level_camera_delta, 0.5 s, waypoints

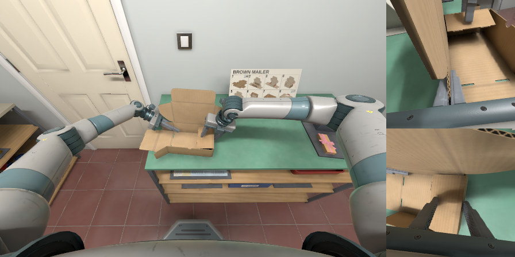R 84 589 439, -24 95 20, 96 26 -10, 62. L -95 646 532, 82 56 -10, -11 -2 -99, 3. Base. Head 0 50. Camera 666, 0 77 64, 100 0 0

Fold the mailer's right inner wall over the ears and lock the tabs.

R505552497516503468483 L501508498500500499497 B500500500
